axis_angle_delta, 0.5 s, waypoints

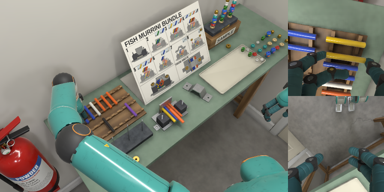R 362 -158 165, 0 0 -100, 0 100 0, 50, tips 0 -34 146, 12 33 147, -12 33 147. L 495 565 44, -1 -1 -100, 77 63 -1, 55, tips 0 66 146, 12 -26 147, -12 15 123. Base. Camera -33 358 933, 57 -6 -82, -11 -99 0

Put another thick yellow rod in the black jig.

right position: 0.0 0.0 0.1; rotation: 0.44 -0.90 -0.05 0.1; gripper: 5.0; thumb: 0.0 0.0 0.0; index: 0.0 0.0 0.0; middle: 0.0 0.0 0.0
left position: 0.8 -7.7 2.9; rotation: -0.79 0.57 -0.24 0.1; gripper: 3.9; thumb: 0.0 -0.7 0.2; index: 0.0 0.9 -0.2; middle: 0.0 0.0 0.0
